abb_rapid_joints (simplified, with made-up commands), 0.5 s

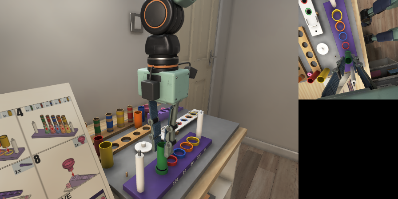R joints -32 20 -14 121 6 40 -77, 405 133 113, 0 -1 -100, -100 -1 0, 25. Torso joints 342. Base. Camera 193 414 345, 64 -70 -32, -74 -67 -1
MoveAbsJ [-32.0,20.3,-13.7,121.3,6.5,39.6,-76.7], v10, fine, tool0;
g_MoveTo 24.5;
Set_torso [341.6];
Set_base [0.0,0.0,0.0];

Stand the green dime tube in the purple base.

MoveAbsJ [-31.6,22.2,-13.1,121.5,7.1,37.6,-77.0], v30, fine, tool0;
g_MoveTo 22.8;
Set_base [-0.2,0.1,0.0];
